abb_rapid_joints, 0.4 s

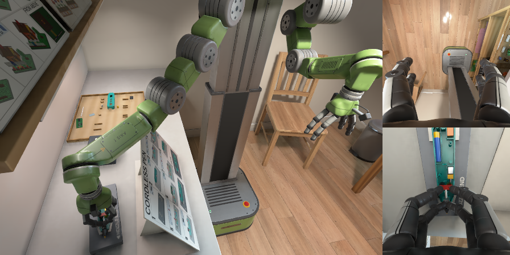R joints 53 42 2 38 149 99 0, 406 -641 56, -2 0 -100, -11 99 0, 11, tips 19 -12 147, 18 14 147, -18 6 145, -18 -7 145. L joints -5 -59 91 84 111 158 -154, 348 172 253, 0 0 -100, 0 -100 0, 126, tips 18 74 147, 18 -74 147, -18 -74 147, -18 74 147. Torso joints 824. Base. Camera 809 -478 734, -75 21 -63, 23 97 5
T_ROB_R: MoveAbsJ [53.2,42.0,2.0,37.6,148.6,98.9,0.2], vmax, fine, tool0;
T_ROB_R: g_MoveTo 10.7;
T_ROB_R: Set_thumb [18.7,-12.5,146.6];
T_ROB_R: Set_index [18.4,14.2,146.8];
T_ROB_R: Set_middle [-18.4,6.3,144.9];
T_ROB_R: Set_ring [-18.4,-6.6,145.1];
T_ROB_L: MoveAbsJ [-5.2,-58.5,91.4,83.6,111.1,158.2,-153.7], vmax, fine, tool0;
T_ROB_L: g_MoveTo 126.1;
T_ROB_L: Set_thumb [18.4,74.0,146.6];
T_ROB_L: Set_index [18.4,-74.1,146.5];
T_ROB_L: Set_middle [-18.4,-74.1,146.5];
T_ROB_L: Set_ring [-18.4,74.1,146.5];
Set_torso [824.1];
Set_base [0.0,0.0,0.0];

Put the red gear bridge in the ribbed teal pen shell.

T_ROB_R: MoveAbsJ [53.2,42.0,1.9,37.6,148.6,98.8,0.2], vmax, fine, tool0;
T_ROB_R: g_MoveTo 9.0;
T_ROB_R: Set_thumb [18.7,-14.4,145.6];
T_ROB_R: Set_index [18.4,14.2,145.8];
T_ROB_R: Set_middle [-18.4,13.4,146.0];
T_ROB_R: Set_ring [-18.4,-13.6,146.1];
Set_base [-0.2,0.0,0.0];
